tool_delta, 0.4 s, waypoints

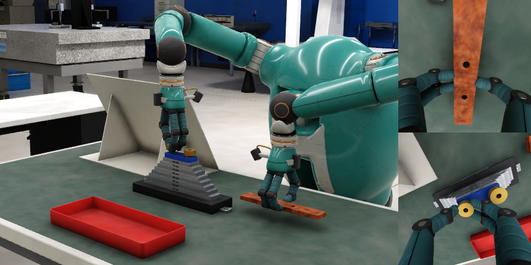R -66 361 1520, 0 100 0, 47 0 -88, 18, tips 0 -18 145, 12 17 146, -12 17 146. L 193 473 1362, -1 100 0, 64 1 77, 30, tips 0 25 129, 12 -22 130, -12 -22 130. Base. Camera 499, 0 21 98, 100 -1 0

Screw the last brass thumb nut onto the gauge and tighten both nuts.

R500500500500500500485t500504499i500498499m500498500 L495499495500500500485t500477487i500519490m500519490 B500500500
